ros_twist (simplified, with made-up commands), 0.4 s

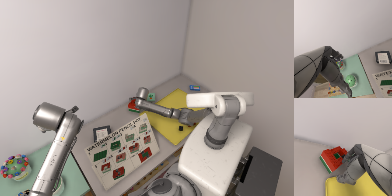R 697 -342 907, 1 0 -100, 71 -70 1, 28, tips 14 20 134, 17 81 136, 7 47 80, -11 44 71. L 606 297 1283, 0 0 -100, -100 0 0, 104, tips 9 10 133, 25 -112 135, 6 -113 135, -11 -113 131. Base. Camera 17 417 1913, 46 -57 -68, -79 -62 -1

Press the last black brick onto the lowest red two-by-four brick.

right_twist: {linear: {x: -0.092, y: -0.016, z: -0.009}, angular: {x: -0.01, y: 0.00, z: 0.71}}
right_gripper: {position: 0.028}
right_thumb: {thumb_x: 0.000, thumb_y: 0.000, thumb_z: 0.000}
right_index: {index_x: 0.000, index_y: 0.000, index_z: 0.000}
right_middle: {middle_x: 0.000, middle_y: 0.000, middle_z: 0.000}
right_ring: {ring_x: 0.000, ring_y: 0.000, ring_z: 0.000}
left_twist: {linear: {x: 0.000, y: 0.000, z: 0.000}, angular: {x: 0.00, y: 0.00, z: 0.00}}
left_gripper: {position: 0.104}
left_thumb: {thumb_x: 0.000, thumb_y: 0.000, thumb_z: 0.000}
left_index: {index_x: 0.000, index_y: 0.000, index_z: 0.000}
left_middle: {middle_x: 0.000, middle_y: 0.000, middle_z: 0.000}
left_ring: {ring_x: 0.000, ring_y: 0.000, ring_z: 0.000}
cmd_vel: {linear: {x: 0.000, y: 0.000}, angular: {z: 0.000}}
